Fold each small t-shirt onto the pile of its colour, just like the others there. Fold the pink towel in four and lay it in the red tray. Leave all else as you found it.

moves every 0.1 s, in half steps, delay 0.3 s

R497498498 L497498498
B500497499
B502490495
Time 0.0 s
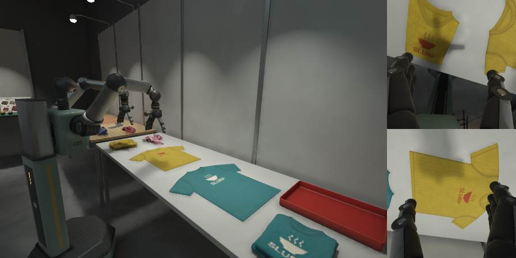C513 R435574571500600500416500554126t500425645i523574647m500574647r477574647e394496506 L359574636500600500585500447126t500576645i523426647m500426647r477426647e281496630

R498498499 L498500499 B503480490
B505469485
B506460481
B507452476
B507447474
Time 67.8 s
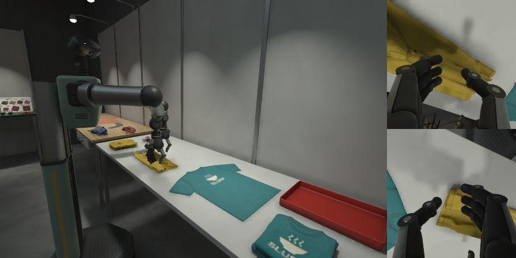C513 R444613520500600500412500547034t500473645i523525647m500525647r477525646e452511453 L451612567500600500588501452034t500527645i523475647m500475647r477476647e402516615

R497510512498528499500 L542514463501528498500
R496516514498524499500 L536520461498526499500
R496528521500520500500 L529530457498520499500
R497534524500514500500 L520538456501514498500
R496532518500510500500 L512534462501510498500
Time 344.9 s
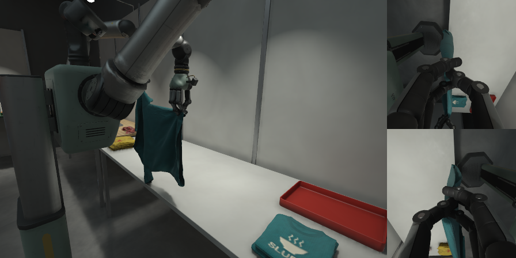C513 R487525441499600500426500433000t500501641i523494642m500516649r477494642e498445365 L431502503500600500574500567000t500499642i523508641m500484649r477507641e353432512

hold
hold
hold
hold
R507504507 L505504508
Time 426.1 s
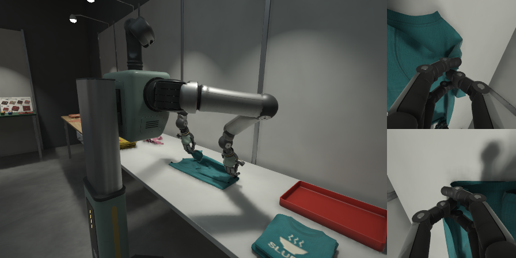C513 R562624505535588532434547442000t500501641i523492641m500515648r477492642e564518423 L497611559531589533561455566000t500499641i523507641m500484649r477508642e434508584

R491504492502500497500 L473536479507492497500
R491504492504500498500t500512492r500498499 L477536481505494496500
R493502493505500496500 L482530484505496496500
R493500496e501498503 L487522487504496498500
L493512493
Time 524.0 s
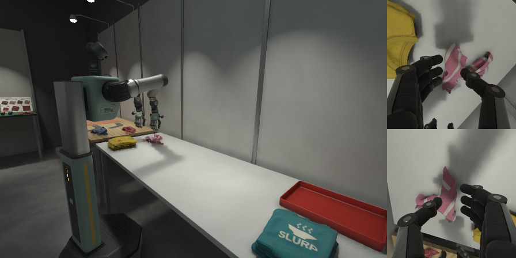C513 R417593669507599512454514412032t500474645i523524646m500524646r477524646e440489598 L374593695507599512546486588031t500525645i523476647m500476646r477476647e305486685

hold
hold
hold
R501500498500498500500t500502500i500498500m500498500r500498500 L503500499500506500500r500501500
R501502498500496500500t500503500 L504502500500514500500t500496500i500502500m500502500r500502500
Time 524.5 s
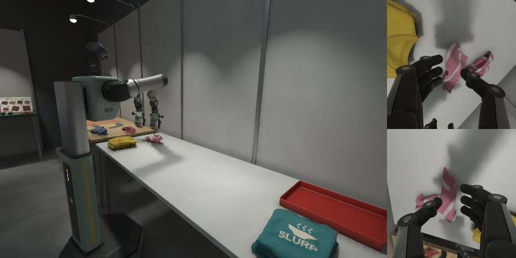C513 R417593668507599512454514412032t500474645i523524646m500524646r477524646e440489597 L375593694507599512546486588031t500525645i523476647m500476646r477476647e305486685

R501506498499492502500t500501500i500499500m500499500r500499500 L506506501501522503500t500499500i500501500m500501500
R504508498497490501500t500502500i500499500m500499500r500499500 L507508504501528503500t500497500i500502500m500501500
R504510498497490501500t500501500 L508508505501530503500t500500501i500501500
R503510499500490500500 L508508505501530503500t500500501e511514502
R504510500500490500500 L508508505501532503500t500501500e507522504
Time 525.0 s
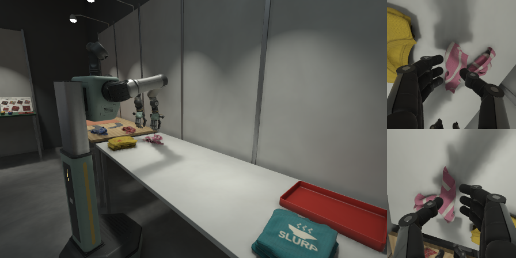C513 R417595668506599511459512409028t500476645i523522646m500522646r477522646e440490598 L376595696507599511562487578028t500523645i523478646m500477646r477478647e306486685

R506508499497490501500r500501500 L510510504499532502500
R503508499497492501500 L508508505499530502500
R503510499499492502500 L508508505501530503500
R503510499500490500500 L508508505502530501500
R504508498498490499500 L510510504502530501500
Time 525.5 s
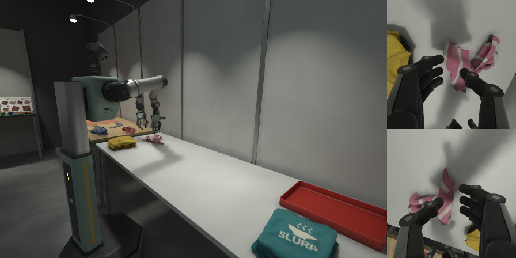C513 R418598669505599510467511406028t500477645i523522646m500522646r477522646e439492599 L378598697508599508580489559029t500524645i523478646m500477646r477478647e308489686

R503508499497490501500 L511508505501530503500e516514501
R503510499499490502500 L508508505501530503500e515522502
R503510499499490502500 L508508505499530502500
R504510498498490499500 L508508505499530502500
R504508498498490499500 L510508504501532503500
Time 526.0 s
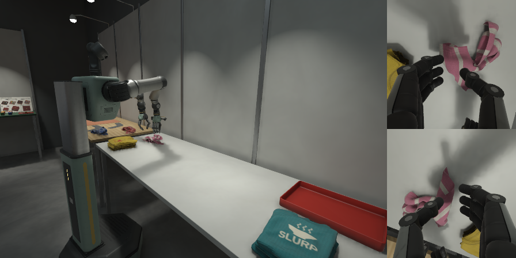C513 R419601670503600509476509403028t500477645i523522646m500522646r477522646e438493600 L381601700508599507594491534029t500524645i523478646m500477646r477478647e311491686

R503508499499490502500 L510510504501532503500
R504508500499490502500 L508508505502530501500e517516499
R503510499497490501500 L508508505502530501500e512520500
R503510499498490499500 L508508505501530503500e517518499
R503508499498490499500 L508508505501530503500e520518498
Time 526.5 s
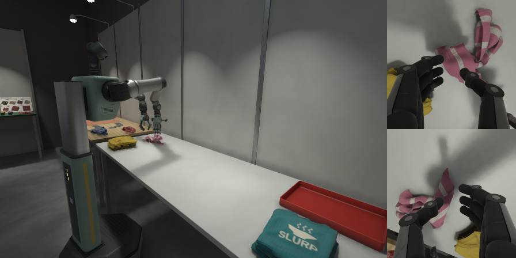C513 R420604670502600507485507401028t500477645i523522646m500522646r477522646e437495601 L383604702507600504600493505029t500524645i523478646m500477646r477478647e315493685

R504508498499492502500 L510510504499530502500e517522499
R504510498499492502500 L510508504499530502500e521518497
R506510499497490501500 L508508505501530503500
R503510499498490499500 L508508505501530503500
R502508501500490500500 L510508504502530501500e522514495
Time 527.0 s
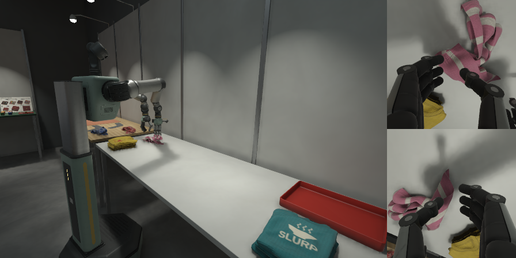C513 R421607671501600505494505400028t500477645i523522646m500522646r477522646e435496602 L386607704506600502597495476029t500524645i523478646m500477646r477478647e318497685

R503508499499490502500 L510508504502532501500e522518495
R504508498497490501500e494522506 L508508505501530503500e525518494
R503508499498490499500e497524505 L508508505501530503500
R504510498497490501500 L510510504499530502500
R504510500499490502500 L508508505501530503500e522522495
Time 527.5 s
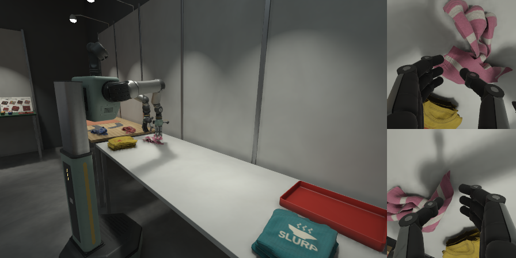C513 R422610671501600503504503400028t500477645i523522646m500522646r477522646e434499604 L388609706504600501586497449029t500524645i523478646m500477646r477478647e323500684

R503510499500490500500 L508508505501530503500e526520493
R501508498498490499500e490518508 L507510504501530503500
R501510498497490501500e492524509 L510508504502530501500
R503510499497492501500e492522509 L510508504501530503500
R503506499500494500500 L507504504499524502500
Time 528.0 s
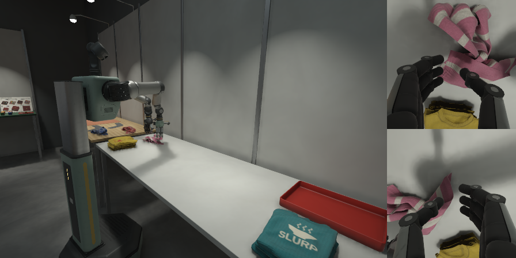C513 R422613672500600501513501401028t500477645i523522646m500522646r477522646e432503605 L391613708501600500568499427029t500524645i523478646m500477646r477478647e329503682

R503502499500494500500 L503502502500518500500
L502498501
hold
R500500496
R500500496
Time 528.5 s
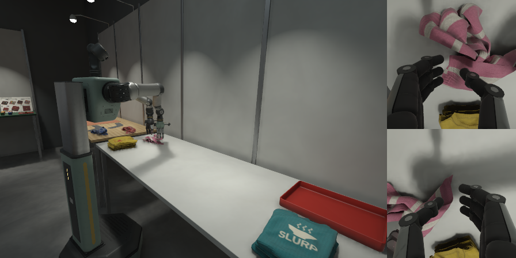C513 R423615673500600500519500402028t500477645i523522646m500522646r477522646e431505605 L392614709501600500553500415029t500524645i523478646m500477646r477478647e333504680

hold
hold
L499498494
R500496493
hold
hold
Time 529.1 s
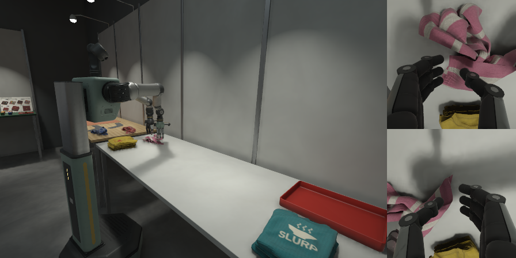C513 R423615672500600500519500402028t500477645i523522646m500522646r477522646e431505605 L392614709500600500553500415029t500524645i523478646m500477646r477478647e333504680

R501498498
hold
R499502497 L498502496
R499506497 L498506496
R499512497 L498512496
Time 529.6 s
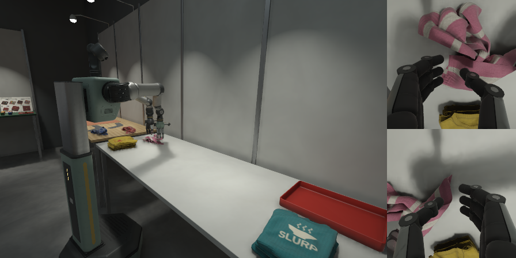C513 R423615672500600500519500402028t500477645i523522646m500522646r477522646e432505605 L392614709501600500553500415029t500524645i523478646m500477646r477478647e333504680

R498518496 L499518497
R498524496e492532502 L499522497
R498524496e494536501 L498524496
R499522494 L498524496
R499522497 L499522497
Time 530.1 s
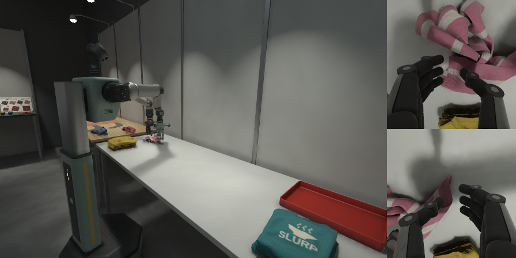C513 R423619672500600500519500402028t500477645i523522646m500522646r477522646e431509606 L392619709500600500553500415029t500524645i523478646m500477646r477478647e333507680

R499522497 L498522496
R498522496 L498524496
R498520496 L498520499502502501500
R498516496 L498514496
R500508496 L498508496500500500500
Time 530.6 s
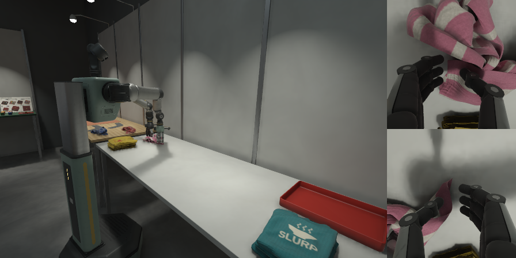C513 R423625672500600500519500402028t500477645i523522646m500522646r477522646e430514606 L392626709500600500553500415029t500524645i523478646m500477646r477478647e335511680

hold
hold
R499498497
hold
R499500497 L499500497
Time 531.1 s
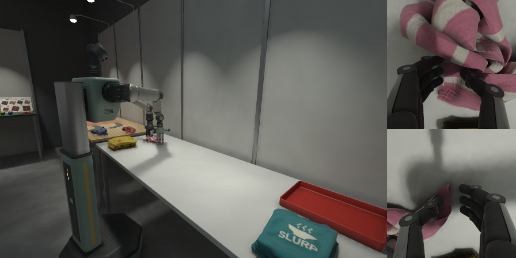C513 R423628672500600500519500402028t500477645i523522646m500522646r477522646e429516606 L391628709500600500552500415029t500524645i523478646m500477646r477478647e335513679

R500502496 L499502497
R500504496 L499504497
R500504496500502500500 L499504497
R499504497 L499504497
R499504497 L498504496t500499500
R499504497 L498506496
R499504497
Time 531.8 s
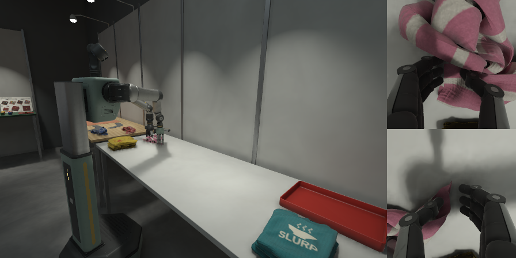C513 R423629672500600500518500402028t500477645i523522646m500522646r477522646e429517607 L392629709500600500552500415029t500524645i523478646m500477646r477478647e336514679

R499506497t500499500
hold
Rt500499501 L499506497
hold
Rt500498501
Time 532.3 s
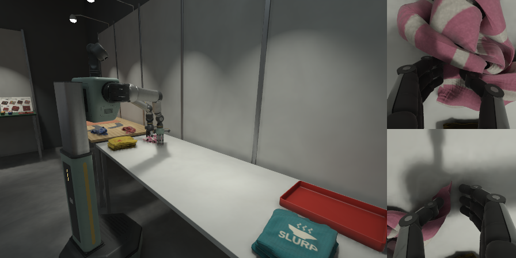C513 R423630672500600501518501402027t500477644i523522646m500522646r477522646e428518607 L392630709500600500552500415028t500523645i523478646m500477646r477478647e336515679

Rt500498501
Lt500501501
Rt500502501i500497500m500497500r500497500 Lt500498500i500503500m500503500r500504500
Rt500503501i500496500m500496500r500496500 L497504498t500496500i500505500m500504500r500505500
Rt500504500i500496500m500496500r500496500 Lm500504500r500505500
Rt500504500i500496500m500495500r500496500 Lt500496500i500505500m500504500r500505500
R500504493t500504500i500496500m500496500r500496500 Lt500496501i500505500m500504500r500505500
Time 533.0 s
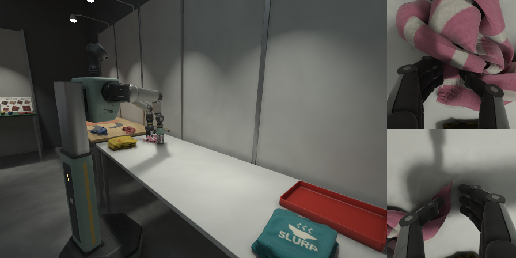C513 R423630672500600501518501402023t500479645i523519646m500519646r477520646e428518607 L392630709501600500552499415023t500521644i523481646m500480646r477482647e336515679

Rt500504500i500496500m500495500r500496500 Li500505500m500504500r500505500
Rt500504500i500495500m500495500r500496500 Lt500496501i500505500m500504500r500505500
Ri500495500m500495500r500495500 Lt500496500i500505500m500504500r500506500
Rt500503501i500495500m500495500r500495500 Lt500495500i500505500m500504500r500506500
Rt500503501i500495500m500495500r500495500 L497504501t500495500i500505500m500505500r500506500
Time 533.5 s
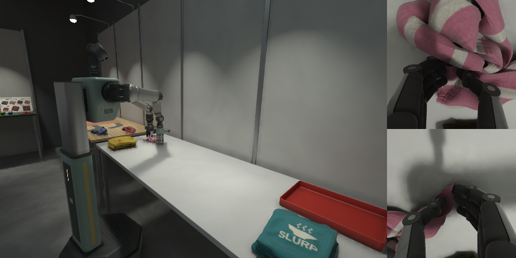C513 R423630672500600501518501402011t500484644i523513646m500513646r477514646e429518607 L392630709501600500552499415013t500517645i523488647m500486646r477488647e336515679

Rt500503501i500495500m500495500r500495500 Li500505500m500505500r500506499
Rt500504500i500495500m500495500r500495500 Lt500496500i500505500m500505500r500506499
Rt500499500i500495500m500494499r500495500 Lt500496500i500505500m500505500r500506500
Rt500499500i500495500m500493499r500495500 Lt500496500i500505500m500505500
Ri500495500m500492499r500495500 L497506498t500501500i500504500m500506500
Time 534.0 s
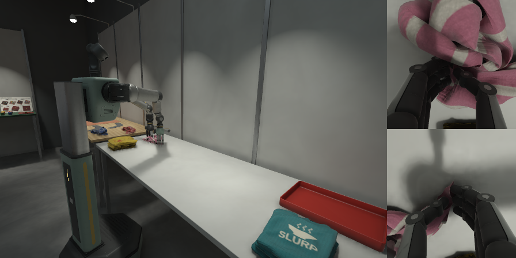C513 R423630672500600501518501402004t500487645i523506647m500508648r477507647e428518607 L392630709500600500552500415002t500511645i523495647m500492647r477497646e336515679

Rt500501500i500499500m500497499r500499500 Lm500507500
Rt500510497i500496498m500493497r500496498 L497506498t500494498i500502499m500504498r500503499
Rt500519492i500492495m500488494r500492496 Lt500485493i500506496m500508495r500507496
R499504497t500524488i500489494m500485493r500490495 Lt500477489i500510494m500512493r500511494
Rr500492496 L499504497t500477488i500509495m500514493r500511494
Rm500486494
